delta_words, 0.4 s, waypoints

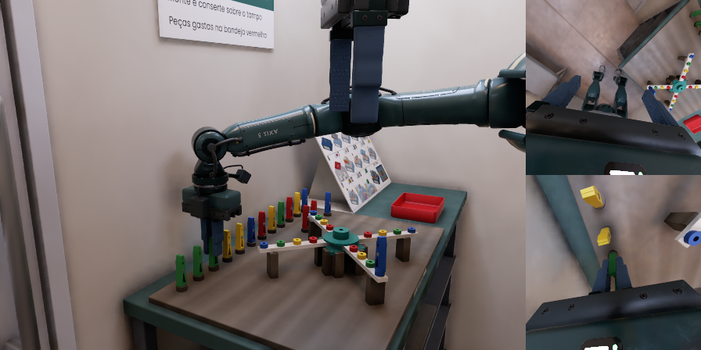R -102 329 766, 0 100 0, 85 0 -52, 11. L 82 25 398, 0 100 0, 1 0 100, 110. Base. Camera 387, 0 23 97, 100 1 0

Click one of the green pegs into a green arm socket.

R right 13 up 56 near 5 ccw 2 close 11 B500500500
